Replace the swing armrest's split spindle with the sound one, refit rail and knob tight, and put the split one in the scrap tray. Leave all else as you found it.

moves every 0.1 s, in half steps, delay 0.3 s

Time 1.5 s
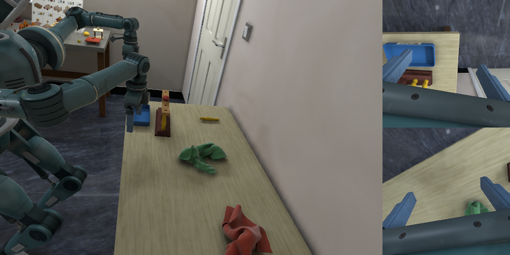C533 R471624437500600500507500600110e431580374 L442622557501600500507500600110e370577578

hold
B501500504
B504500513
B509500527
B513499541
B517499553
B520500562
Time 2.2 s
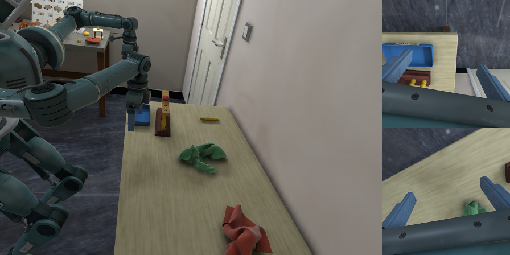C533 R472624439500600500505500600110e433580375 L440622559501600500504500600110e369577578

B523500570
B524500576
B525500579
B525500578
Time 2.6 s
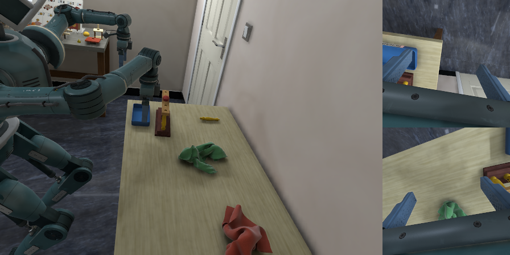C533 R479624459500600500489500599110e449580388 L428622571501600500489500599110e356577580

B524500575
B522500570
B520500562
B517500552
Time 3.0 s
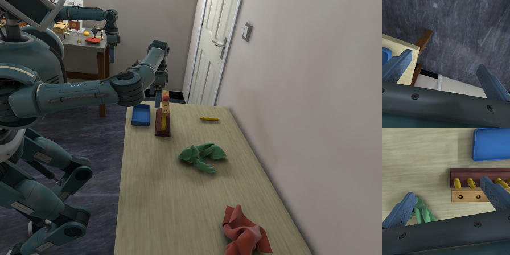C533 R484625491500600500464500593110e474580418 L406622588501600500464500593110e332577577

B513500541
B509500528
B504499514
hold
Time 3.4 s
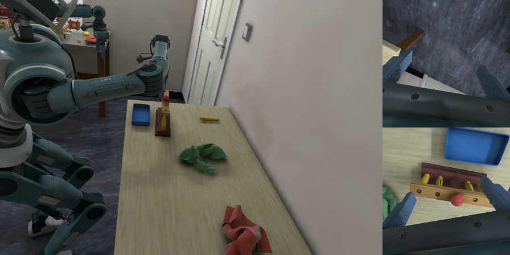C533 R483625510500600500451500587110e482580434 L392622594501600500451500587110e321577573

hold
hold
hold
hold
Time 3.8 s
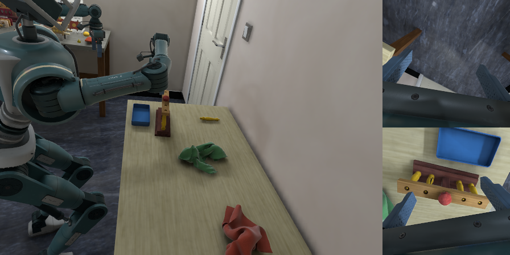C533 R482624514500600500448500585110e485580440 L388622595500600501448500585110e317577571

R500500500500510500500 L504500496500508498500
R502500500500522500460 L510502492502518494460
R502498502500544500460 L521506483504534486460
R504496502500566500460 L535510475507552480460
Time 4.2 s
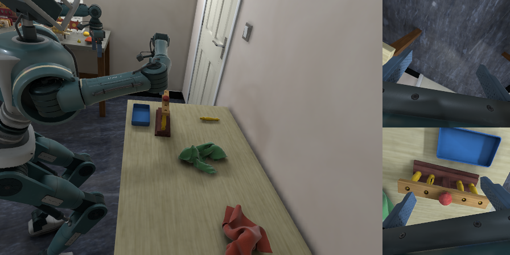C533 R482624515500600500449500586110e485580440 L388622595500600501448500585110e317577571

R504496502500586500460 L553514460513572474460
R506496500500600500460 L566518448519586469460
R508496502500610500468 L576522438525592467461
R510494504500614500500 L584522431529592467500
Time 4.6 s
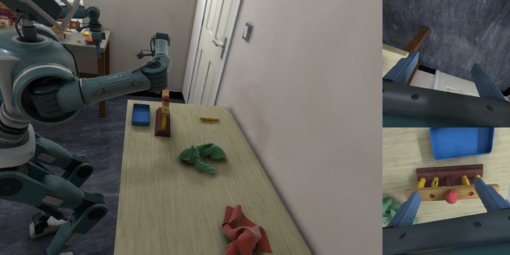C533 R482624515500600500483500599087e485579441 L393624591512599503475500597086e315581571

R510494504500614500500 L590524423535590469500
R510494504500612500500 L594524421541586469500
R510492504500610500500 L595526417545582471500
R512492504500610500500 L597526417549578470500
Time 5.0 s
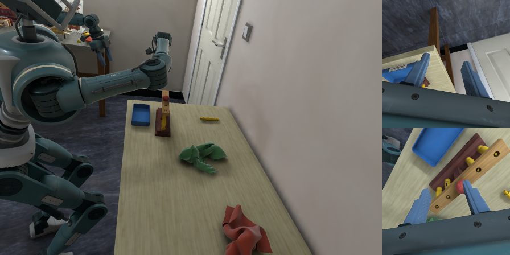C533 R484623515500600500557500582051e484577441 L410628578537593505537480591050e314584571

R512492504500610500500e494482502 L599524417553574470500
R512492504500614500500 L601524415559572470500
R512492504500612500500 L599522415565568472500
R512494504500612500500 L597522417569562472500
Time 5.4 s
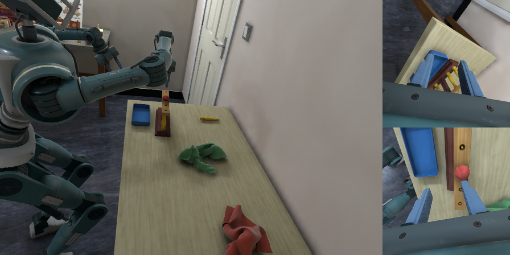C533 R486621516500600500599500517050e484575442 L429634561559581507571445544042e325602577

R512492504500612500500 L596522419573558472500
R512490504500614500500 L592522421577554472500
R512492504500612500500 L588522425581550471500
R512494502500610500500 L582520429585546471500
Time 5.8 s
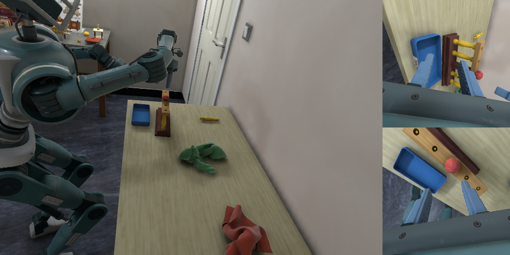C533 R489620517500600500580500441050e482572442 L450639543577563508563425479042e345626577

R512494502498610500500 L574518436589540473500
R510492504498610500500 L566516444589534473500
R510492504500612500500 L553512456579528476500
R510494502500614500500e490482502 L539510469565520480500
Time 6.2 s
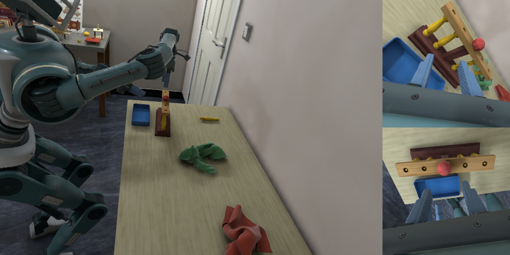C533 R491618517500600500513500401050e481570443 L468642527591540509531447421042e362638571

R508494502500612500500 L523508481546512487500
R506494504500608500500 L514506492526506493500
R506496502500596500500 L506502498512502498500
R504498502500580500500
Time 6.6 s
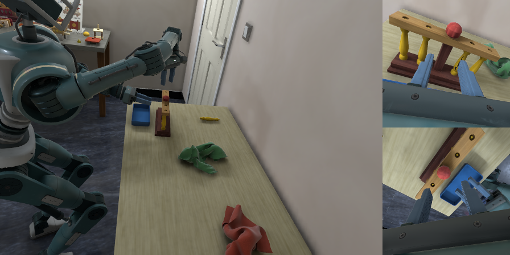C533 R494617518500600500438500422050e479567444 L478644518598520508510492401042e371642566

R502498500500556500500
R502500500500534500500
R502500500500516500500
hold
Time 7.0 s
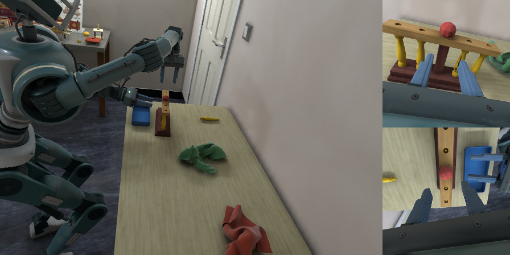C533 R495616518500600500403500475050e478565445 L479645517598517508508500400042e373643566

hold
hold
R500504500500500500500 L504506502
R500512500500502500500 L510510504
R500522500 L520520505500498498500
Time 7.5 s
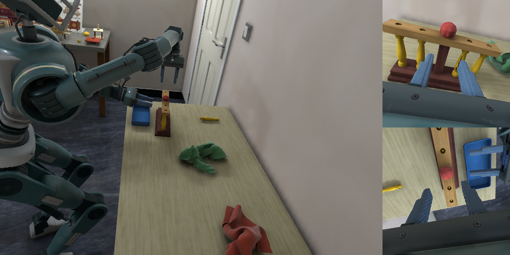C533 R495616518500600500401500485050e477565445 L479645517598518508508500400042e373643566

R500532500500504500500 L532526509502498498500
R500542500500506500500 L542530509
R500548500500506500500 L548528511
R500546500500504502500 L548522509500498500500
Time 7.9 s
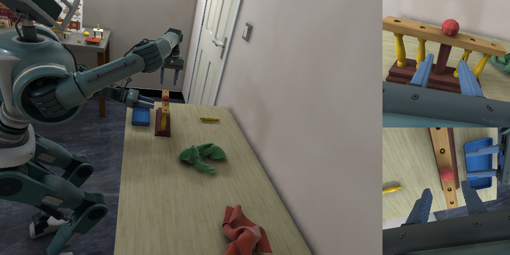C533 R495619518500600500401500486050e478565445 L482648518598517509509500400042e373644565

R498540500500504502500 L546514507
R500526500500504500500 L540508503
R500516500 L532504503
L522502503
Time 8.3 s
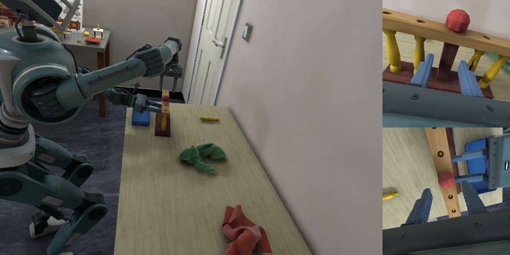C533 R495628518499600500400499490050e480569445 L492653520598516510510501400042e378645561

L514500502
hold
hold
R500500500
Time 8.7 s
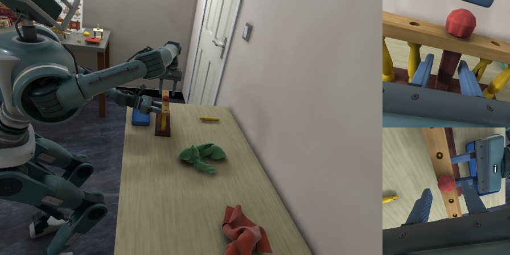C533 R495631518499600500400499492050e480571445 L498654520598517510510501400042e383645559

L500500500500500500460
L500500500500500500460
L500500500500500500460
hold
hold
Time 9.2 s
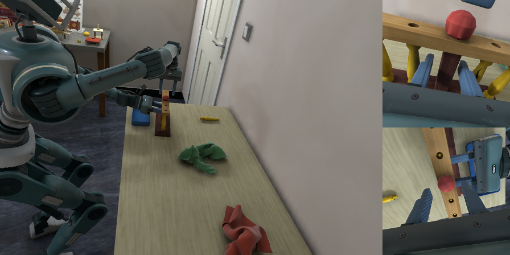C533 R495631518499600500400500492050e480571445 L498653520598517510510501400041e384645559

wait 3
R500504500
R500508500
R500516500
R500522502
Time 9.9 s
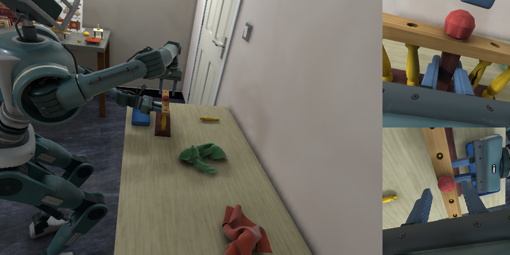C533 R495631518499600500400499492050e480571445 L499653520598517510510501400023e384645559

R500524502
R498524500
R498518500
R500512500500500500460
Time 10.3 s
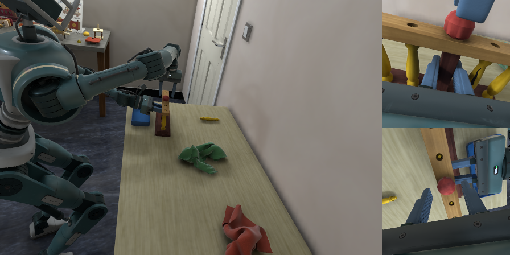C533 R495634518500600500400500492050e481572445 L499653520598517510510501400023e384645559

R502506502500500500460
R500502500500500500460
R500500500500500500463
hold
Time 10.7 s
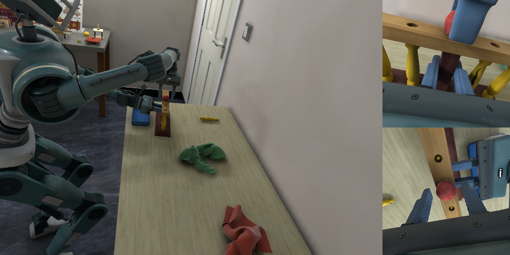C533 R495638519499600500400500492046e481574445 L498653520598517510510501400023e384645559

hold
R500500500500496500500
R500500500500472500500
R500500500500440500500
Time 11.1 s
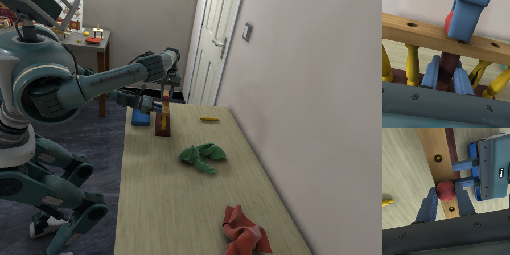C533 R495639519499600500400499491030e481574445 L498653520598517510510501400023e384645559

R500498500502408500500
R500498500502388500500
R500498500502378500500
R500498500502376500500
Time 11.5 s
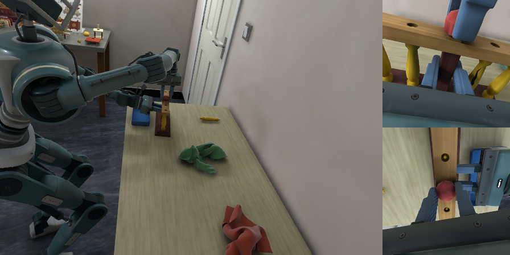C533 R495639519499600500407499464030e481575445 L498653520598517510510501400023e384645559

R500498500502376500500
R502498500502376500500
R502498500502376500500
R500498500504376500500
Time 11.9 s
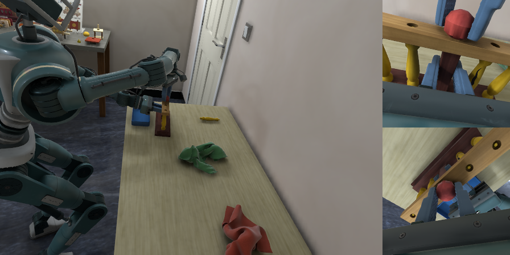C533 R495639519499600500467499406030e482578445 L499653520598517510510501400023e384645559

R500498500504374500500
R500498502502376502500
R500498502502376502500
R500498502504376502500
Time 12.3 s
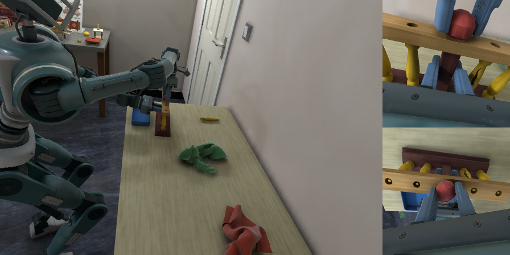C533 R495638518500600499552499415030e483580445 L499653520598517510510501400023e384645559

R500498500504374502500e504502496
R500498500502374502500
R498498500502376502500
R498498500502376502500
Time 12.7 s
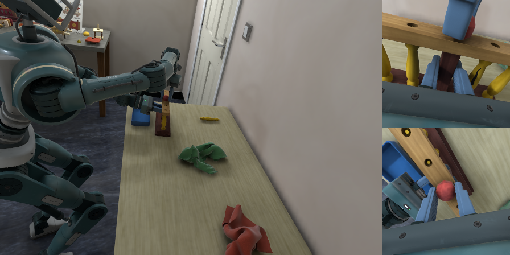C533 R495638519500600500600500498030e484582445 L499653520598517510510501400023e384645559

R498498500500376502500
R498498500500376502500
R498498500500376502500
R500498500500376502500
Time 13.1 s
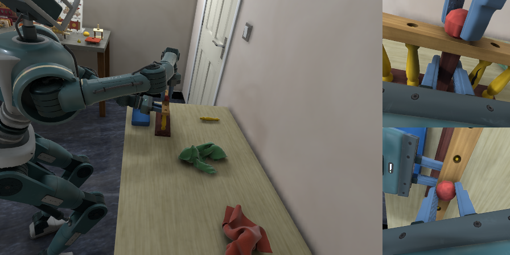C533 R495638519500600500572500569030e484583444 L499653520598517510510501400023e384645559

R500498500500376502500
R500498500500376500500
R498498500502374500500
R500498500502378500500
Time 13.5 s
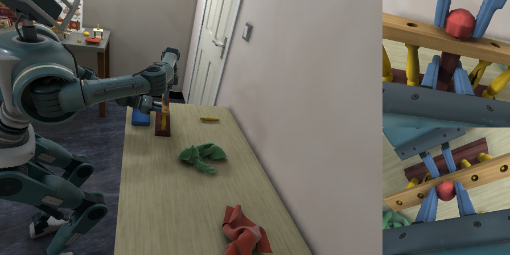C533 R495638519500600500493500600030e484585444 L498653520598517510510501400023e384645559

R500498500502396500500
R500498500502418500500
R500498500502452500500
hold
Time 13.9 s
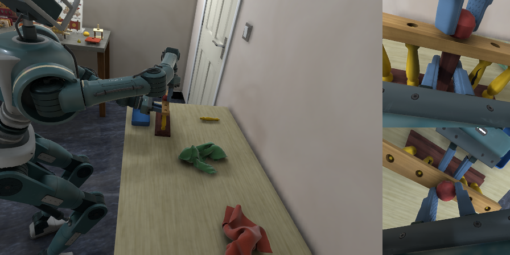C533 R495638519500600500415500552030e484586444 L498653520598517510510501400023e384645559

hold
hold
hold
hold
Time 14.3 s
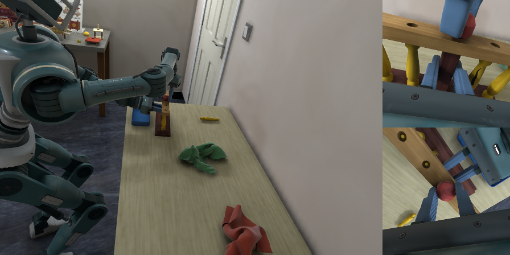C533 R495638519500600500406500533030e484587444 L498653520598517510510501400023e384645559

R500498498
R500496498
hold
hold
R500498500500500502513
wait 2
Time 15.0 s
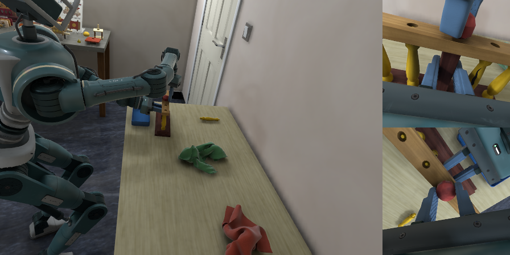C533 R495638519500600500406500533030e485587444 L498653520598517510510501400023e384645559

R500500500
R500500500500514500500
R500500500500544500500
R500500500500576500500
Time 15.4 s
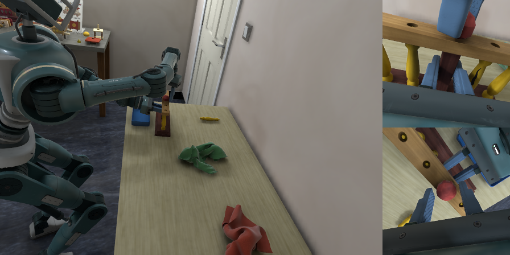C533 R495638518499600500406499533043e485587444 L498653520598517510510501400023e384645559

R500500500498602500500e498490498
R500500500498618500500
R500500500498624500500
R500502500500624500500
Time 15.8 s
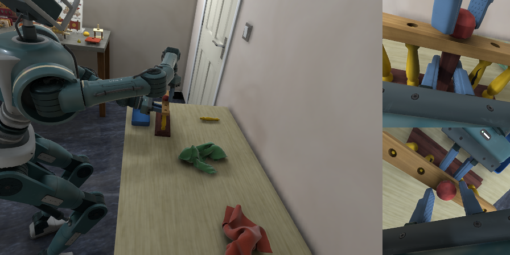C533 R495638518499600501425499566043e485586444 L498653520598517510510501400023e384645559

R500502500500624500500
R500500500500624500500
R500498500500626502500
R500500500500626502500
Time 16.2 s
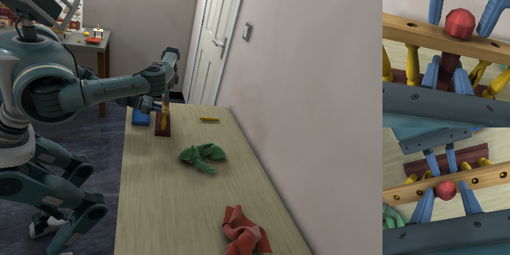C533 R495638518500600500503500600043e484585444 L498653520598517510510501400023e384645559

R500500500498624500500e496486502
R500500500498624500500
R500500502498624500500
R500500500500624500500
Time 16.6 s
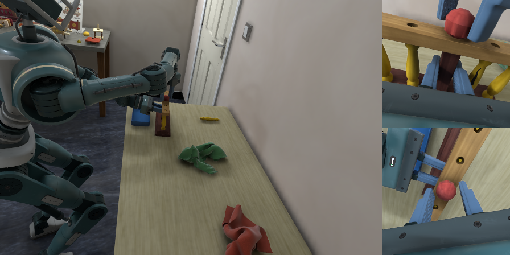C533 R495638518499600501580500561043e484584444 L498653520598517510510501400023e384645559

R498500500500624500500
R500500500500624500500
R500500500498624502500
R500500500498624502500
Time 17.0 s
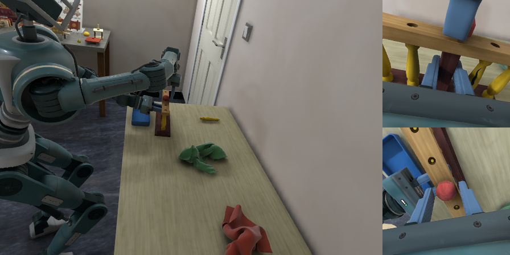C533 R495638519500600500597500477043e484582444 L498653520598517510510501400023e384645559

R500500500498624500500
R500500500500624500500
R500500500500624500500e496482500
R500500500498626500500
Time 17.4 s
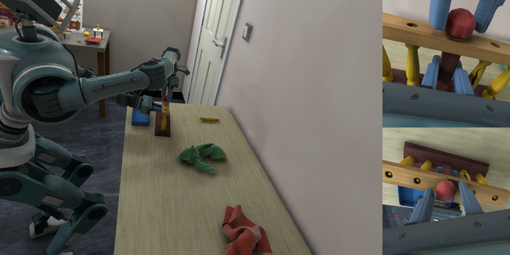C533 R495638518499600500543500410043e483580444 L498653520598517510510501400023e384645559

R500500502498626500500
R500500500498624500500
R500500500500624500500
R500500500500614500500
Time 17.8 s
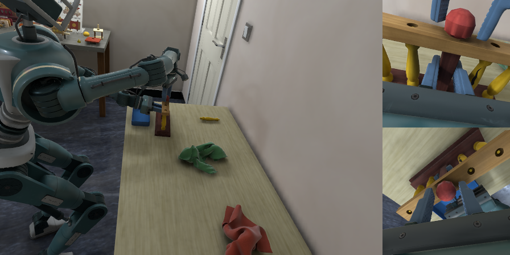C533 R495638519499600500457500410043e483577445 L498653520598517510510501400023e384645559

R500500500500596502500
R500500500500564502460
R500500500500530500460
R500500500500508500460
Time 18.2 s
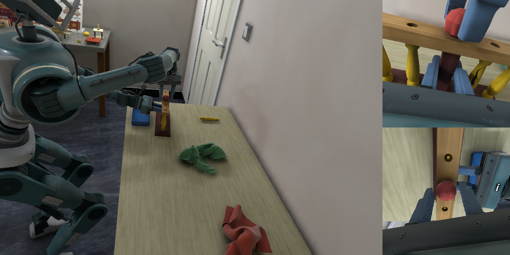C533 R495638518500600500404500471043e482575445 L498653520598517510510501400023e384645559

hold
hold
hold
R500500500500484500500
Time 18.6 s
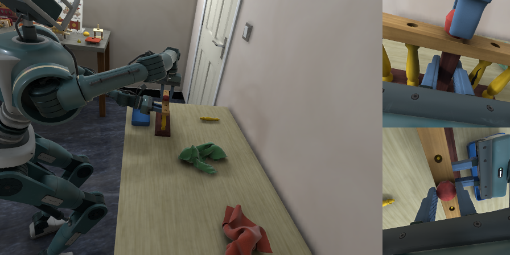C533 R495638519499600501400499492031e481574445 L498653520598517510510501400023e384645559

R500500500500456500500
R500500500500424500500
R500500500500396500500
R500500500500382500500
R500500500502376500500
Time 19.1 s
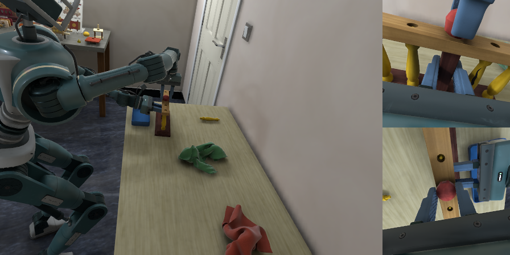C533 R495638519499600501402499478031e482575445 L498653520598517510510501400023e384645559

R500500500502376500500
R500500500502376500500
R500500500502376500500
R500500500504374500500
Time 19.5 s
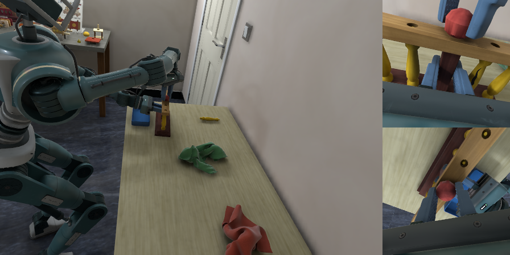C533 R495638519499600500447499415031e482577445 L498653520598517510510501400023e384645559

R500500500504374500500
R500500500504376500500
R500500500502376502500
R500500500502376502500e502502496
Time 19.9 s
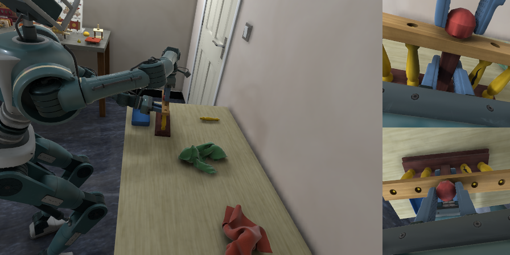C533 R495638519499600499533499405031e483580445 L498653520598517510510501400023e384645559

R500500500502376502500
R500500500502376502500
R500500500502374502500
R500500500502374502500
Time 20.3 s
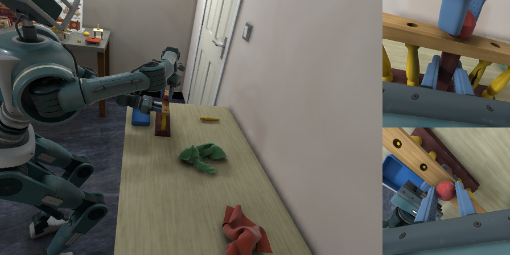C533 R495638519500600499597500476031e483581445 L498653520598517510510501400023e384645559

R500500500502376502500
R500500500500376502500
R500500500500376500500
R500500500500376500500
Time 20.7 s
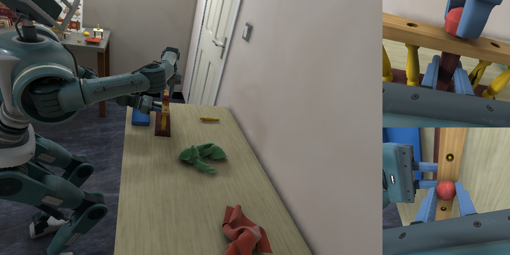C533 R495638519500600500586500551031e484583444 L498653520598517510510501400023e384645559

R500500500500376500500
R500500500502376500500
R500500500502374500500
R500500500502374500500
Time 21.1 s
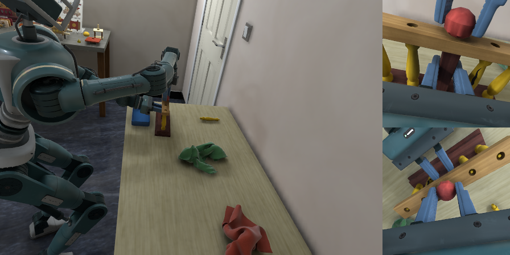C533 R495638519500600500515500599031e484585444 L498653520598517510510501400023e384645559

R500500500502386500500
R500500500502406500500
R500500500502436500500
R500500500502470502500
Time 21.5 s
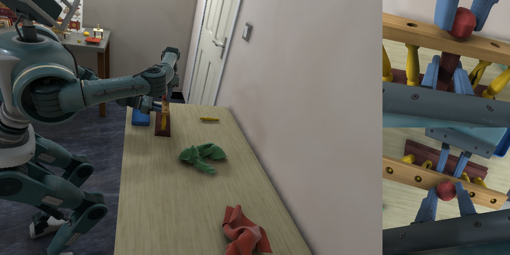C533 R495638518500600500432500573031e484586444 L498653520598517510510501400023e384645559

hold
hold
R500500500500500500512
hold
